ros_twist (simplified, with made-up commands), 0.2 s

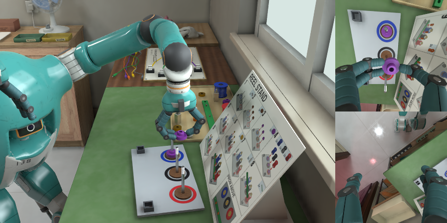R 379 -223 280, 0 0 -100, 0 100 0, 126, tips 0 -75 146, 12 74 147, -12 74 147. L 587 159 124, 1 6 -100, 76 65 5, 28, tips 0 24 129, 12 -21 131, -12 -21 131. Base. Camera 1009 -551 628, -49 74 -46, 84 54 -2

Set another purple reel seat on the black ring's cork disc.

right_twist: {linear: {x: 0.000, y: 0.000, z: 0.000}, angular: {x: 0.00, y: 0.00, z: 0.00}}
right_gripper: {position: 0.126}
right_thumb: {thumb_x: 0.000, thumb_y: 0.000, thumb_z: 0.000}
right_index: {index_x: 0.000, index_y: 0.000, index_z: 0.000}
right_middle: {middle_x: 0.000, middle_y: 0.000, middle_z: 0.000}
left_twist: {linear: {x: 0.007, y: -0.085, z: -0.044}, angular: {x: -0.02, y: 0.00, z: 0.01}}
left_gripper: {position: 0.013}
left_thumb: {thumb_x: 0.000, thumb_y: 0.000, thumb_z: 0.000}
left_index: {index_x: 0.000, index_y: 0.000, index_z: 0.000}
left_middle: {middle_x: 0.000, middle_y: 0.000, middle_z: 0.000}
cmd_vel: {linear: {x: 0.000, y: 0.000}, angular: {z: 0.00}}
